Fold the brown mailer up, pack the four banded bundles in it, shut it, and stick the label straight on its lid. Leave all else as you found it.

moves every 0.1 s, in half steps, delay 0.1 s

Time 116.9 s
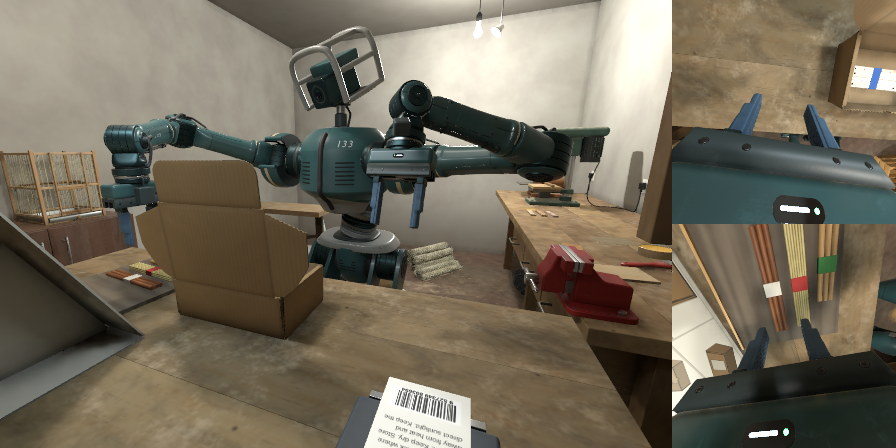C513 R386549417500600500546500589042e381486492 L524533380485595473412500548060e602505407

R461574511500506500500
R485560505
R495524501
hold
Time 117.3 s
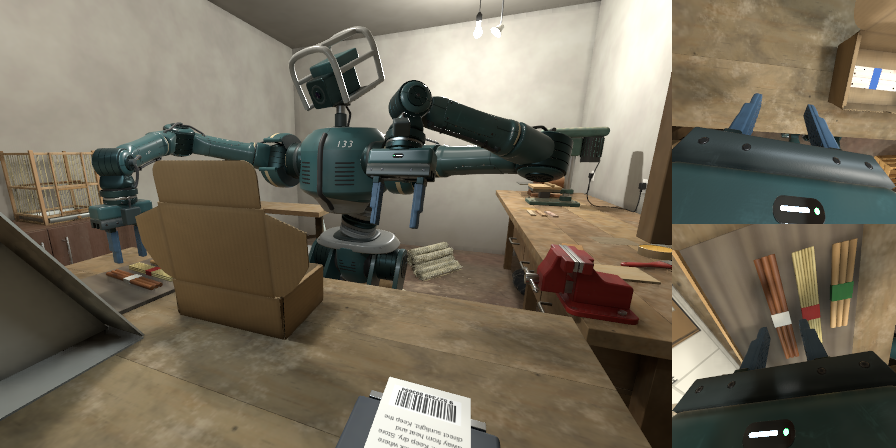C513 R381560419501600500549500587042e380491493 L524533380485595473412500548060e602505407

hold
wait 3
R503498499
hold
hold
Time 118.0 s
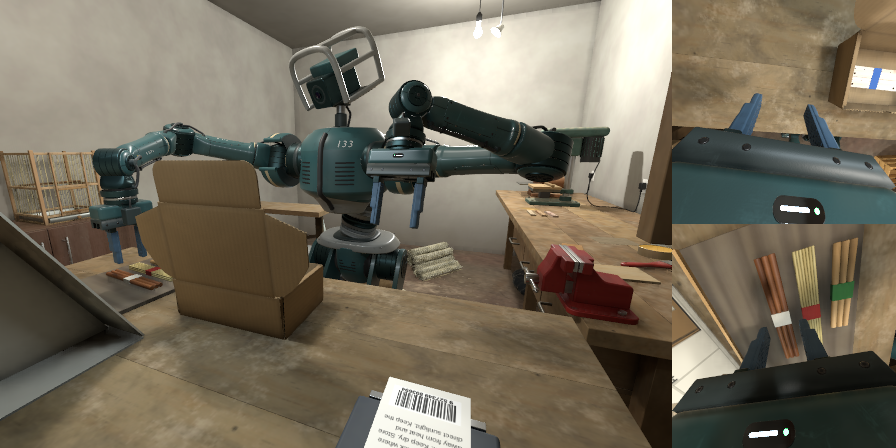C513 R381559419500600500549500587042e380491493 L524533380485595473412500548060e602505407

hold
R498538496500498500500
R497572493500494500500
R498574496e501528482
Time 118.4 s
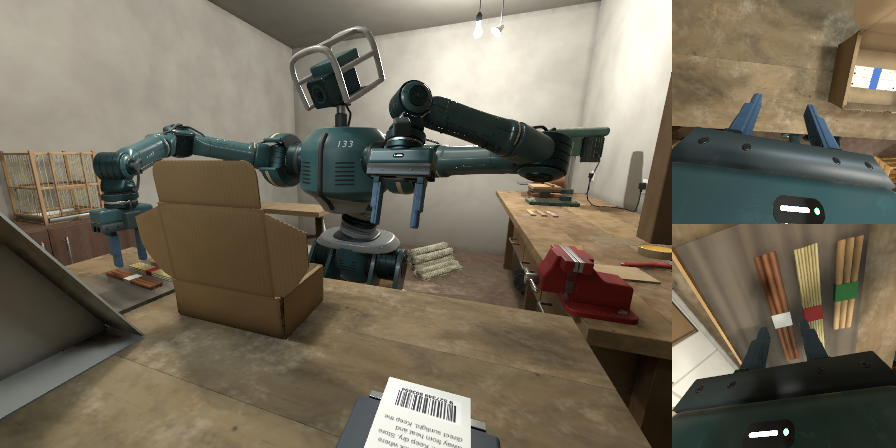C513 R381567418501600500547500588042e380494491 L525533380485595473412500548060e602505407

R499544497e502514489
R500518500e500506496
R500506500e501498498
Re500498500
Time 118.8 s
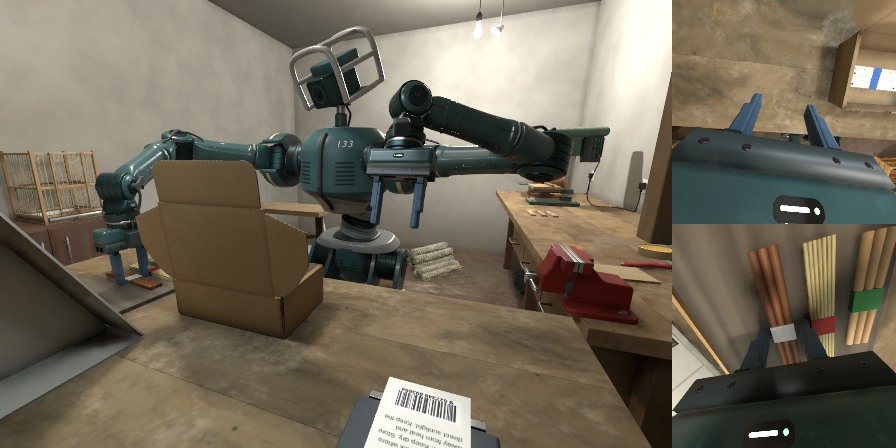C513 R381572418500600500546500589042e380496490 L525533380485595473412500548060e602504407

hold
hold
R500502500502500501491
hold
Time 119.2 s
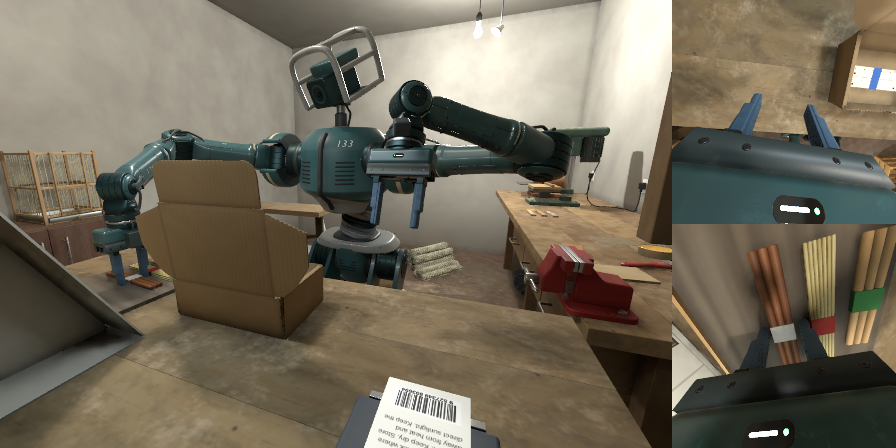C513 R381572418500600500546500589040e380496490 L524533380485595473412500548060e602504407

hold
R501502503
R501502503500500500489
hold
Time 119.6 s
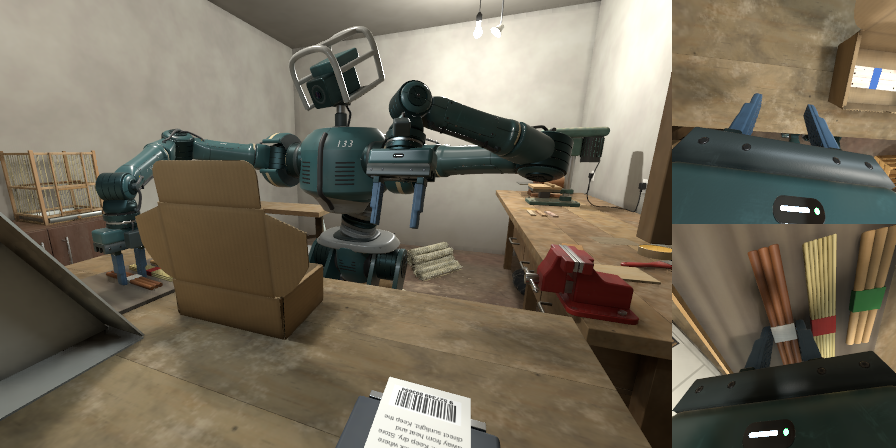C513 R381572418500600500546500589030e380496490 L525533380485595473412500548060e602504407

hold
hold
R501494503
R502458501
R499422497
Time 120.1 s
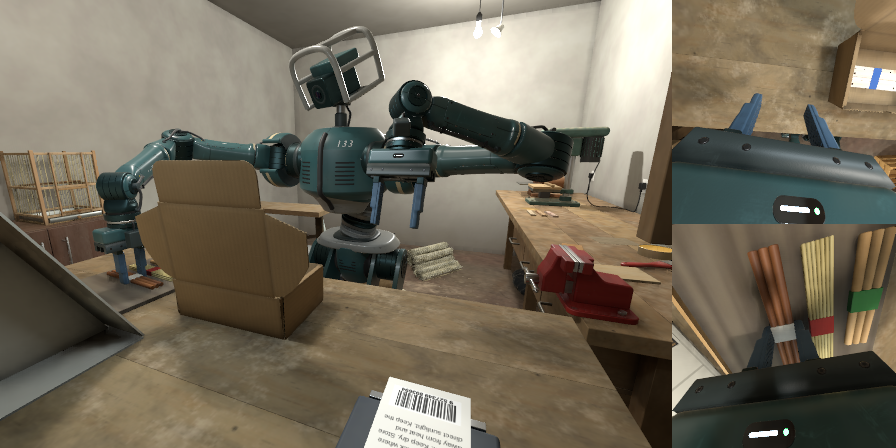C513 R381570418500600500546500589029e380495491 L524533380485595473412500548060e602504407

R501434498
R500474500
hold
hold
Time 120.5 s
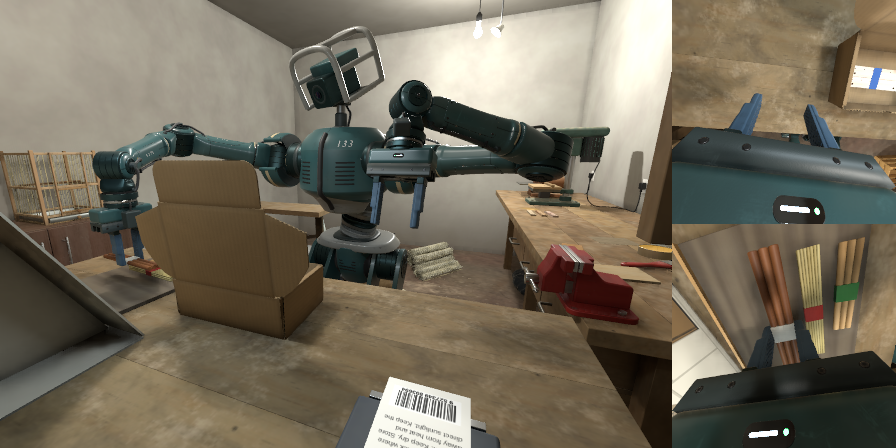C513 R381561418500600500546500589029e380491492 L524533380485595473412500548060e602504407

R505460499
R516422493500498500500
R546424486498494499500
R579460482500490500500
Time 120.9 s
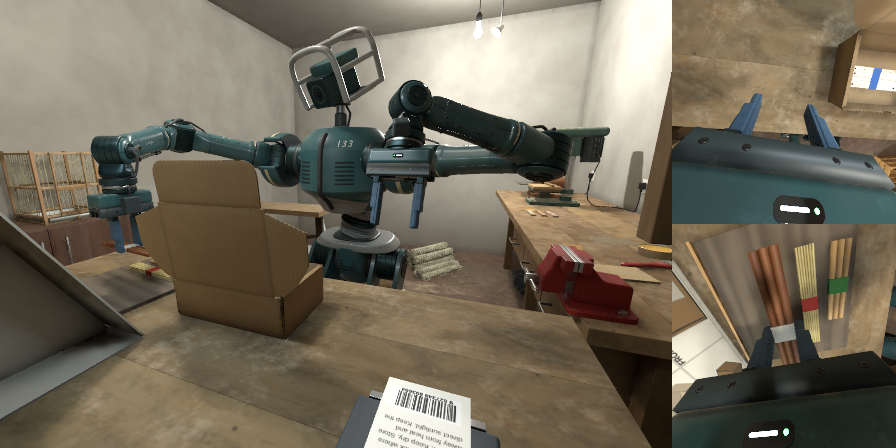C513 R383551417500600500546500589029e381488492 L524533380485595473412500548060e602504407

R598484477500488500500e521480468
R602494475501490498500e526480460
R599498471501494498500
R600498465
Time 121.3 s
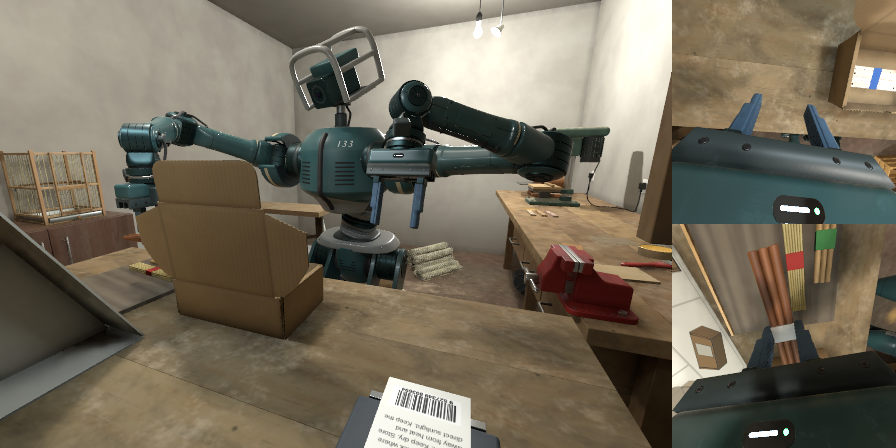C513 R406548412500600500539500592029e387483484 L524532380485595473412500548060e602504407

R600500462
R598498461
R598500461
R599500459e557492443
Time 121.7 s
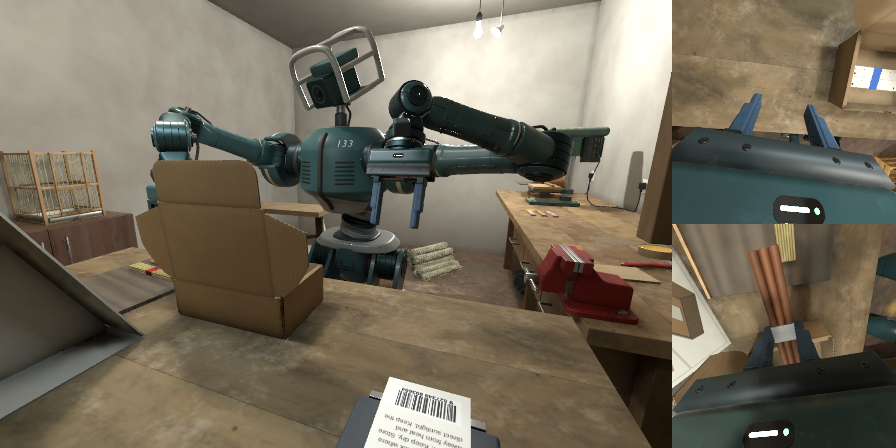C513 R426548404500600501538499592029e396482471 L524533380485595473412500548060e602504407

R598500461
R596498460497498501500
R598500461
R595506462
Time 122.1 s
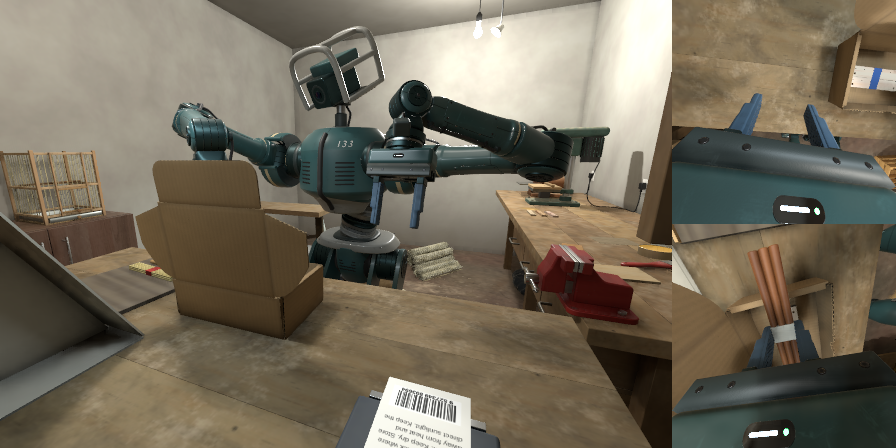C513 R447548396500600500538500593029e409482460 L524533380485595473412500548060e602504407

R579534466
R555564475
R526588483
R507594492
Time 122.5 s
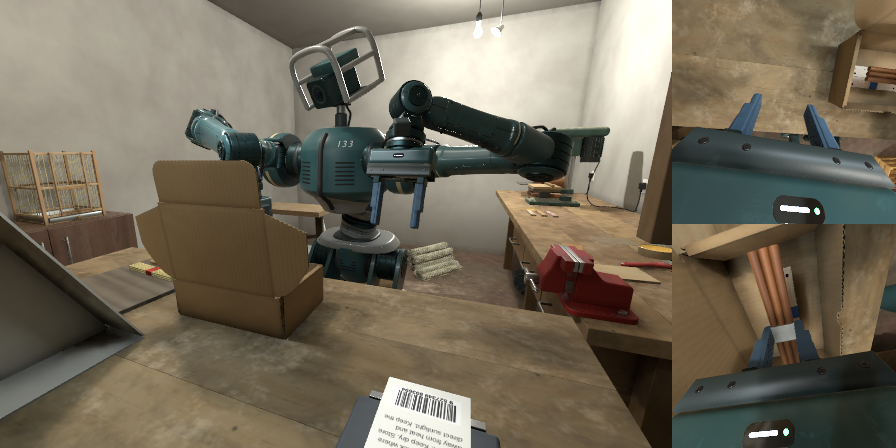C513 R459559390500600500538500593029e419489452 L524533380485595473412500548060e602504407

R499576497
R498548499
R500520500e504504498
hold
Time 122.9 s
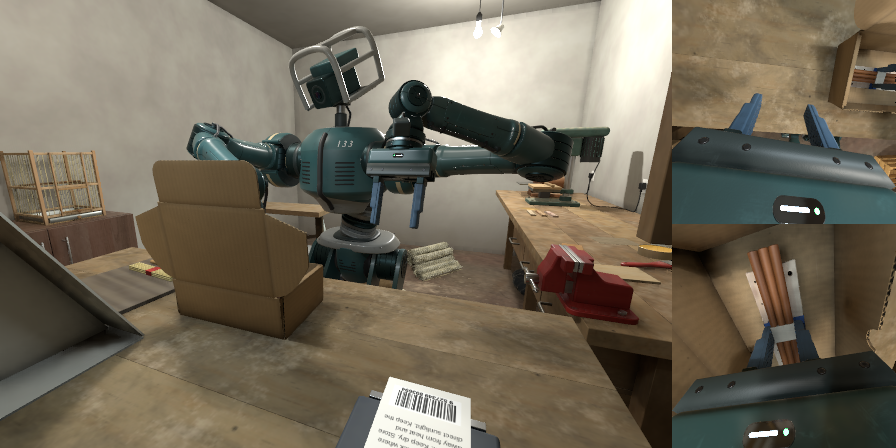C513 R459571390500600500538500593029e419495450 L524533380485595473412500548060e602505407

hold
R500500500
R500500500500500500515
R500500500500500500504
hold
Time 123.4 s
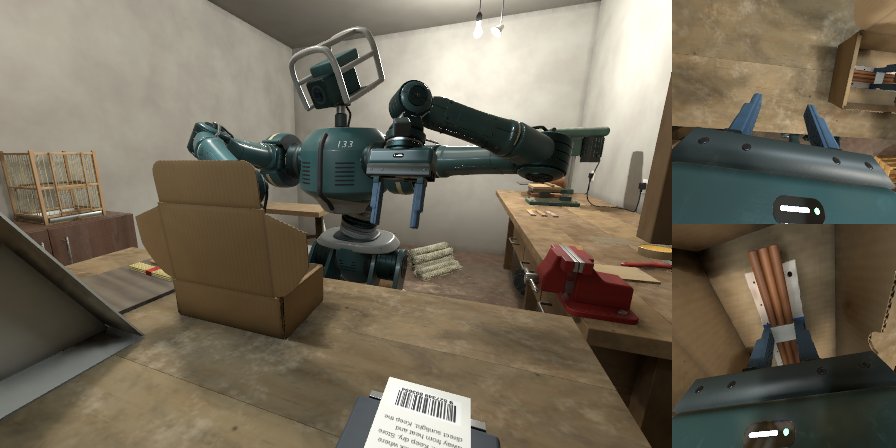C513 R459571390500600500538500593036e419495450 L524533380485595473412500548060e602505407

hold
R500500500500500500511
hold
hold
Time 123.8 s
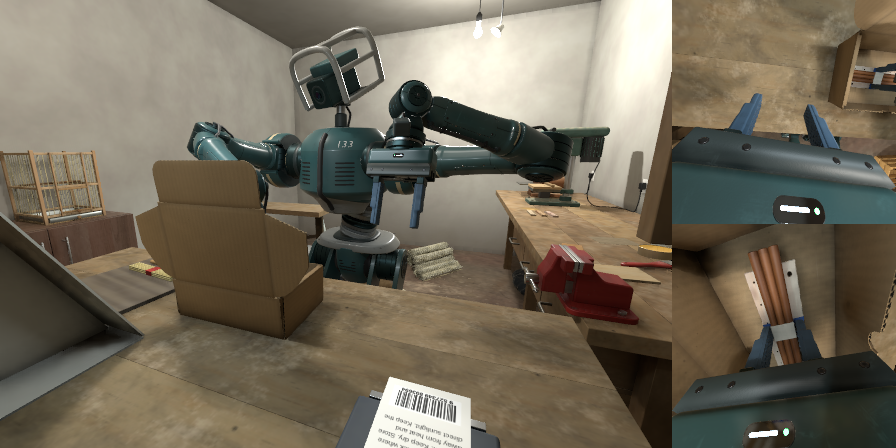C513 R459570390500600500538500593039e419495450 L524533380485595473412500548060e602505407

hold
R500492500
R499456502
R500414504
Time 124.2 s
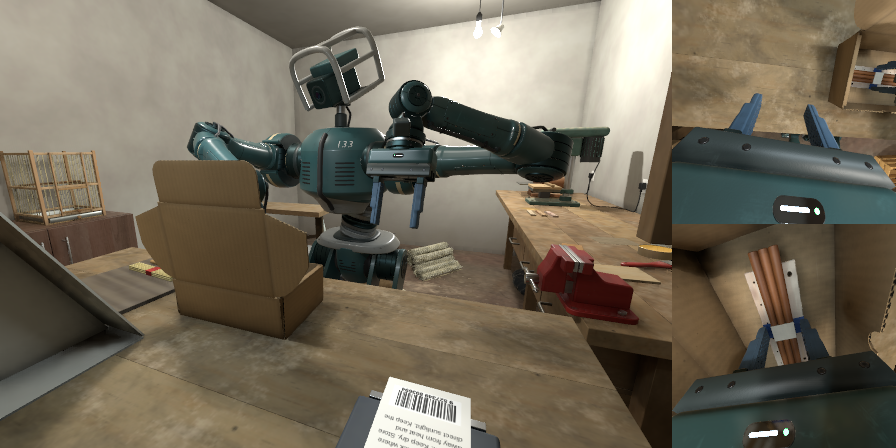C513 R459569390500600500538500593044e419493451 L524533380485595473412500548060e602505407

R491394511500502500500
R478402522
R449438539500504500500
R424472557500506500500
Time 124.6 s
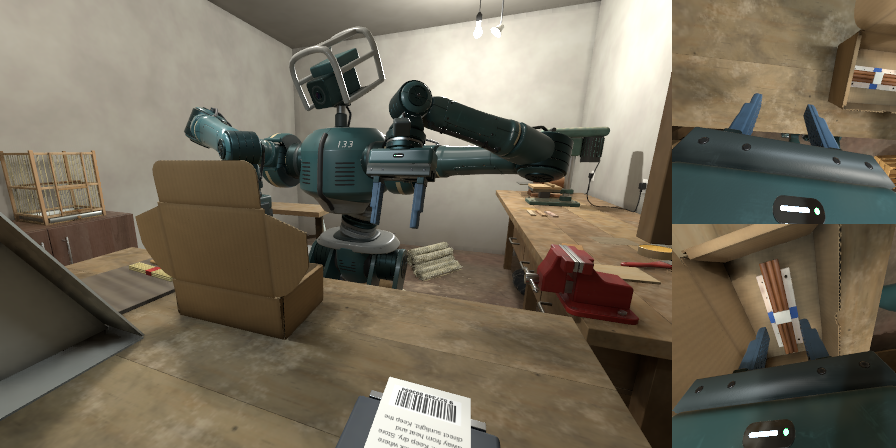C513 R456549393500600500538500592044e413482457 L525533380485595473412500548060e602505407

R410494565503506499500e421480565
R409500567503506499500
R412502566502506501500
R412502566500506500503
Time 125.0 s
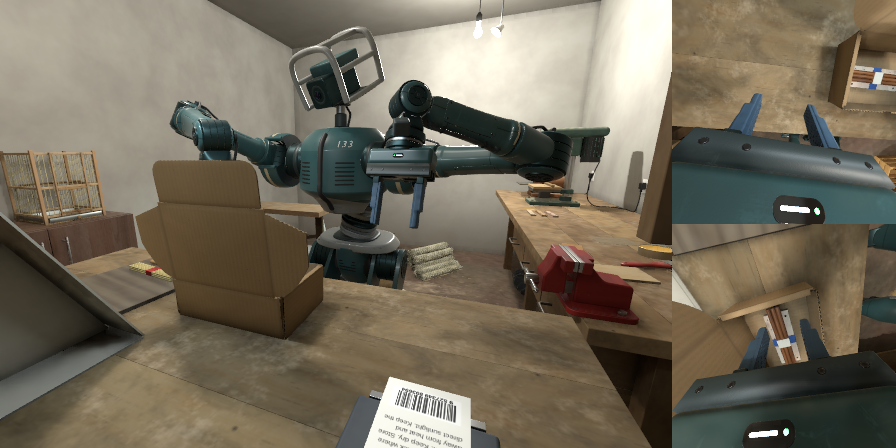C513 R438548406500600500543500590044e397479472 L525533380485595473412500548060e602505407

R409500567500506500500
R409500567502506501500e445500584
R411500568502506501496e452502583
R412502566502506501500e457508584
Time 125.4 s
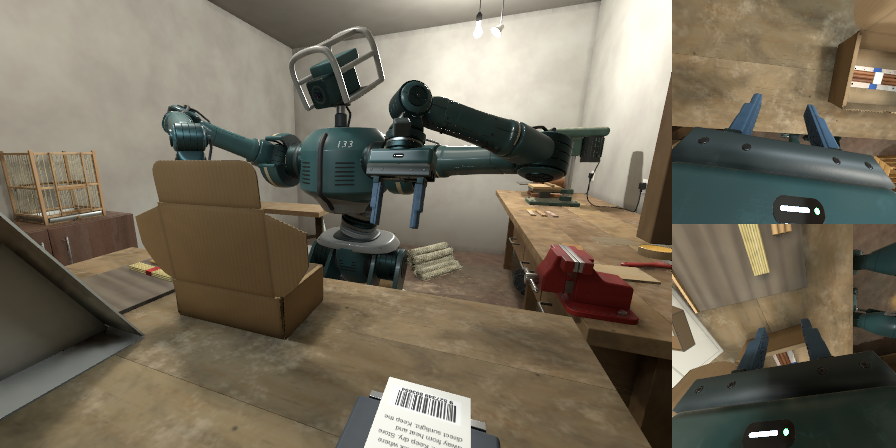C513 R419548420500600500547500588047e385480489 L524533380485595473412500548060e602505407

R409502567503506499500e462514587
R410502565503506499500
R410504565500506500500
R416512562500506500500
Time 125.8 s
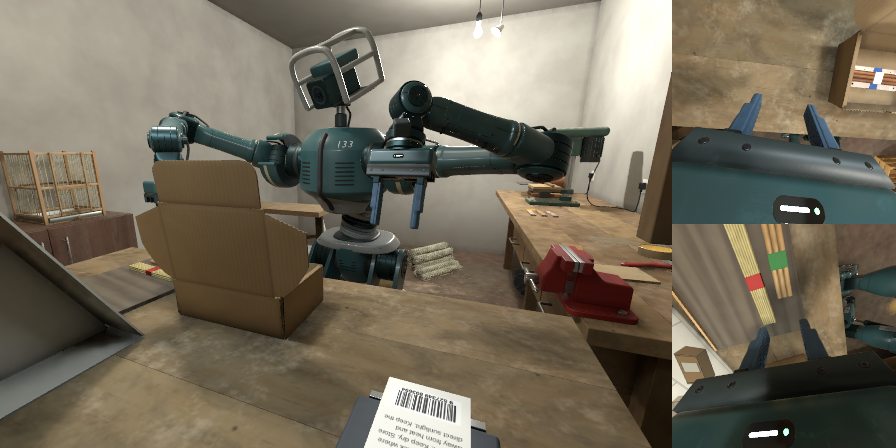C513 R400548433501600500550500586043e378484508 L524533380485595473412500548060e602505407

R439546547502506501500
R465574528e489528522
R487560511e495516504
R496524502
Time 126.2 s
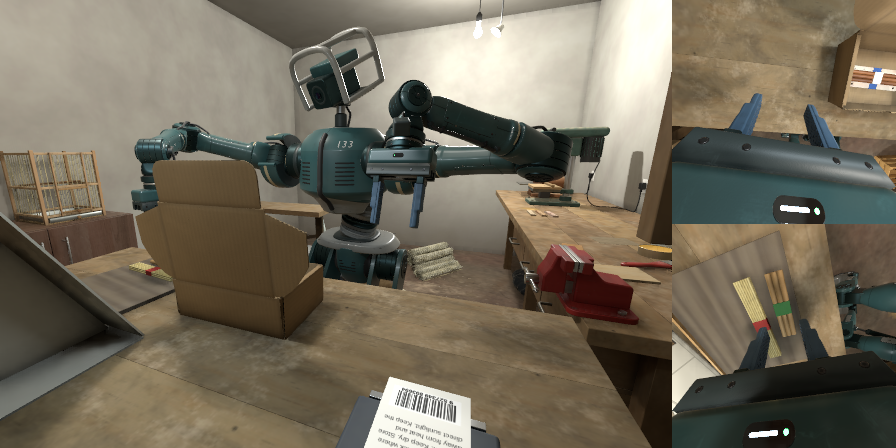C513 R389558442500600500553499585043e375489515 L524533380485595473412500548060e602505407

hold
hold
R499538502
R500572504
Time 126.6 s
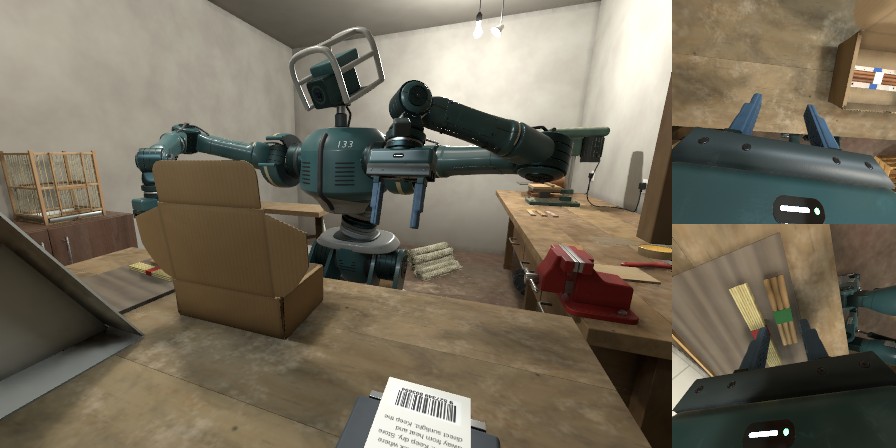C513 R389559442500600500553500585043e375490514 L525533380485595473412500548060e602505407

R500572507
R501542503e495528497
R502518501
hold
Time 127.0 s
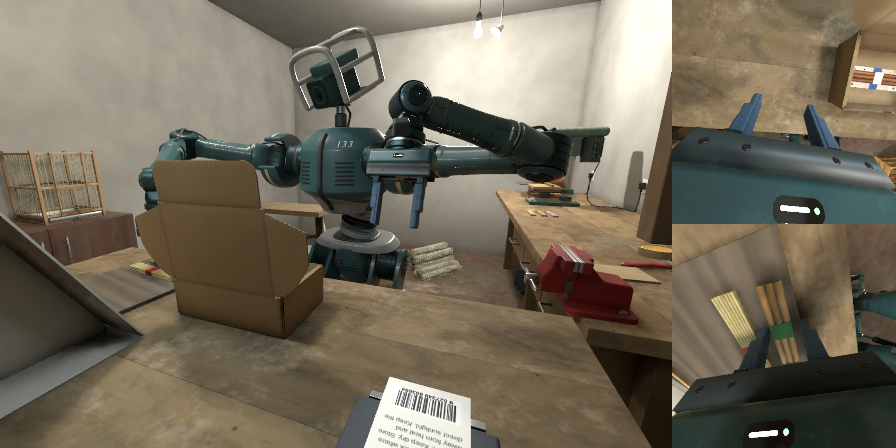C513 R389572443500600500553499585043e374496513 L524533380485595473412500548060e602504407

hold
R500500500500500500489
R498500499
hold
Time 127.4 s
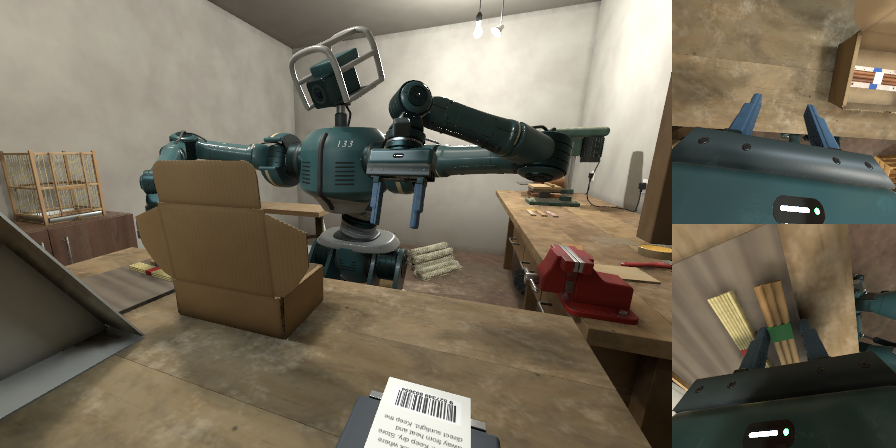C513 R389572443500600500553500585035e374496513 L524533380485595473412500548060e602504407

hold
R500500500500500500490
hold
hold
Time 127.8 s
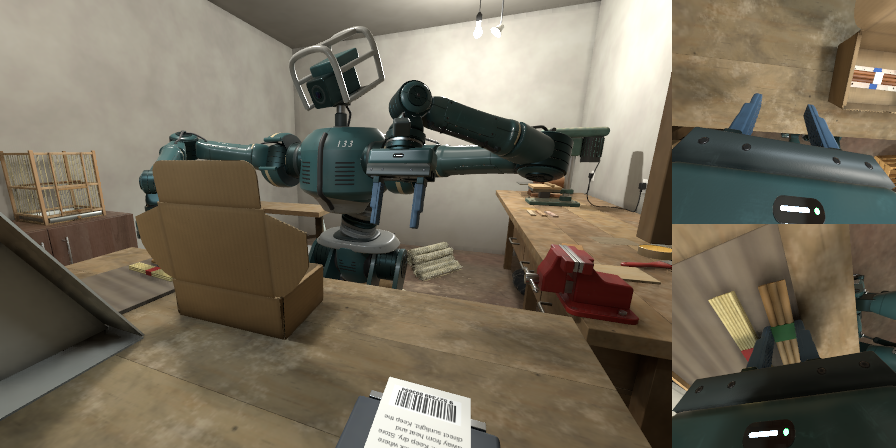C513 R389572443500600500553500585029e374496513 L524533380485595473412500548060e602504407

hold
R500492500
R500456500
R499422497
R499436497
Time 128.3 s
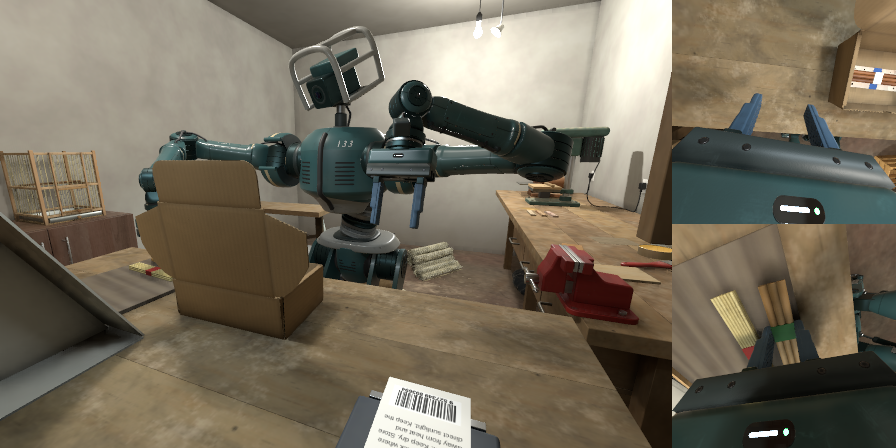C513 R389567442500600500553500585029e374494515 L524533380485595473412500548060e602504407

R500474500
hold
hold
hold
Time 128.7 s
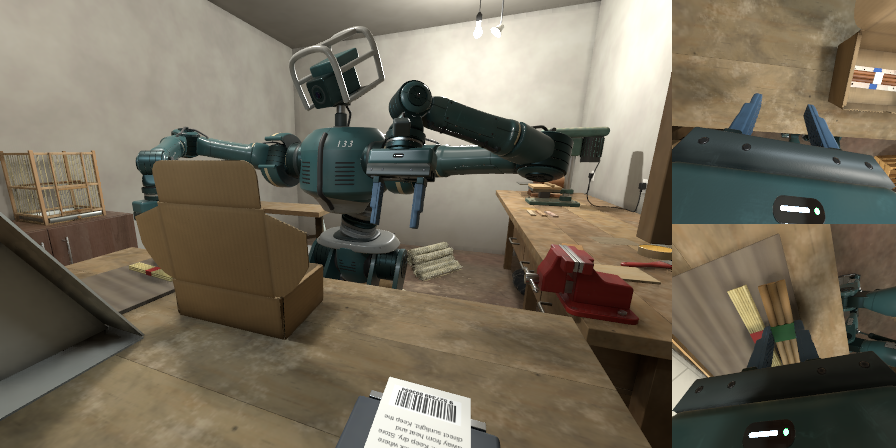C513 R389561442500600500553500585029e374493515 L524533380485595473412500548060e602504407

hold
R500502500
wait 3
R505458496
R513422489
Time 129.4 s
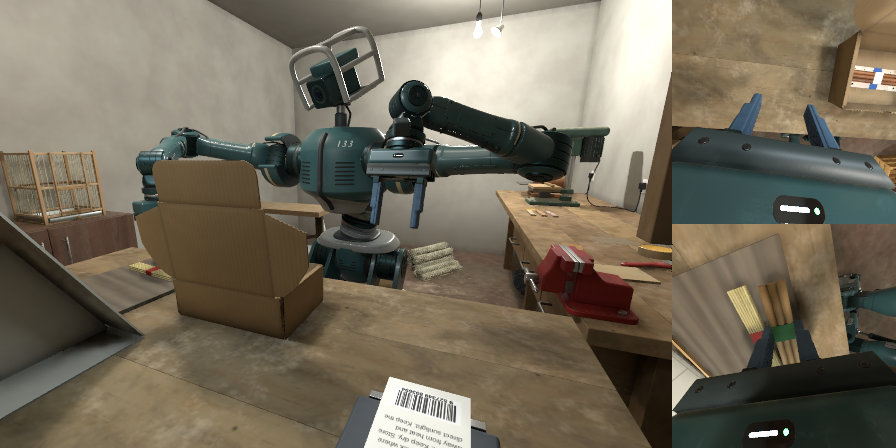C513 R389561443500600501553499585029e375492515 L524533380485595473412500548060e602504407

R540426468500498500500e511464469
R567462451500496500500e517464440
R582486437500494500500
R587496436500494500500
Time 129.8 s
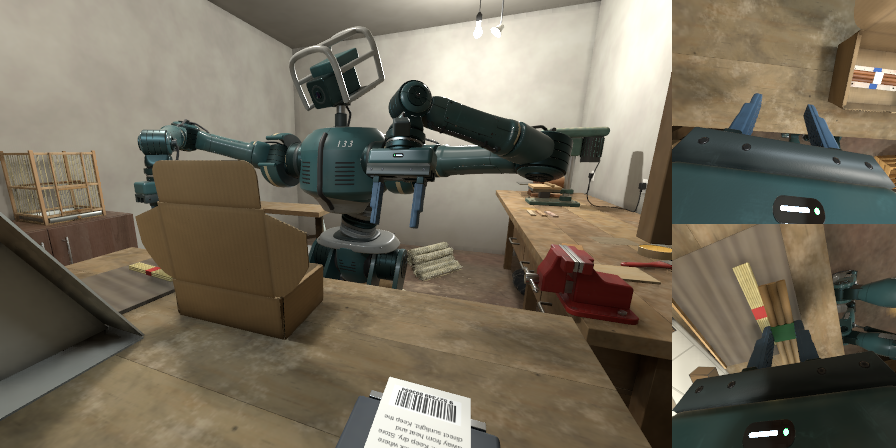C513 R398548435500600500551500586029e378485505 L524533380485595473412500548060e602505407

R587500436498494499500
R587500436498494499500
R585500437498494499500e543486416
R585498437498494499500
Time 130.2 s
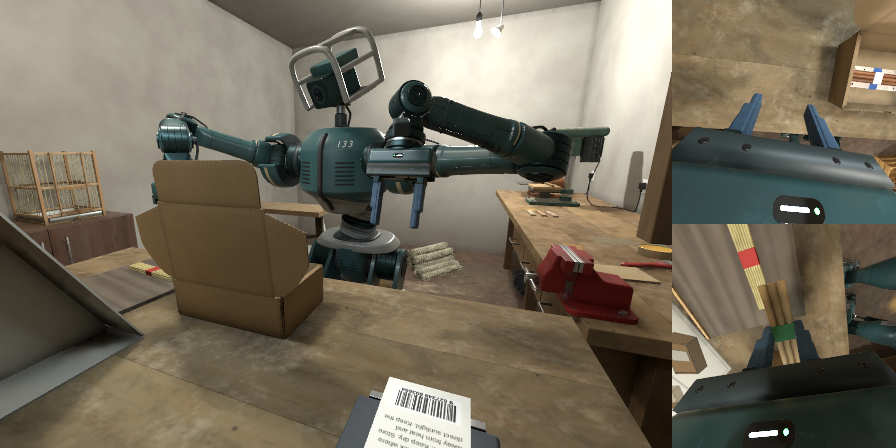C513 R414548424500600501548500588029e383483491 L524533380485595473412500548060e602505407

R585498437500494500500
R587500436500494500500
R587500436498494499500
R585500437497494501500
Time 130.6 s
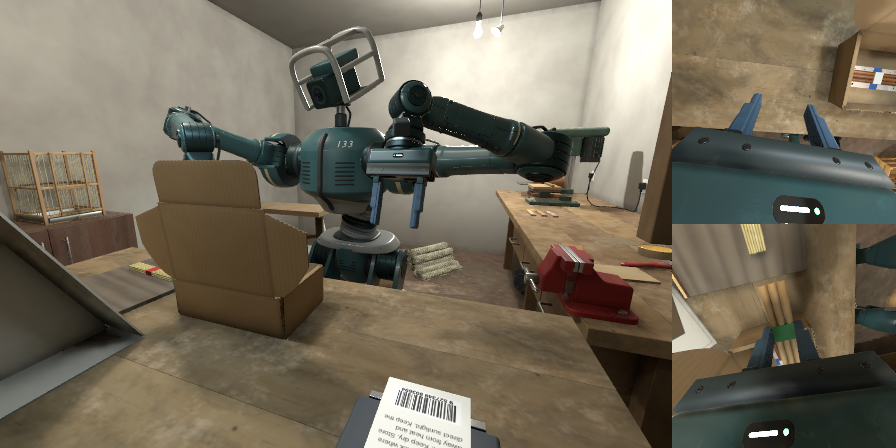C513 R435548409500600501544499590029e397482470 L524533380485595473412500548060e602505407

R585498437497494501500
R585502437500494500500e580506436
R577522441500494500500
R565546450498494499500
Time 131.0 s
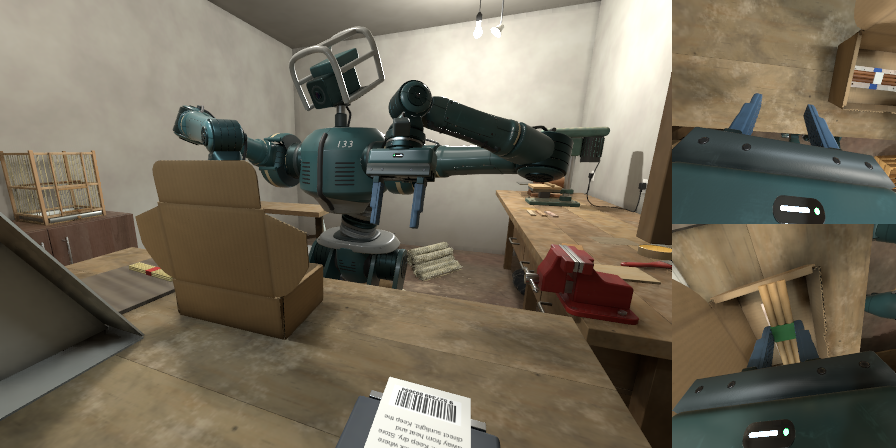C513 R452548396500600501540499592029e413485456 L524533380485595473412500548060e602505407

R536574468
R511590486
R498578496
R498550499
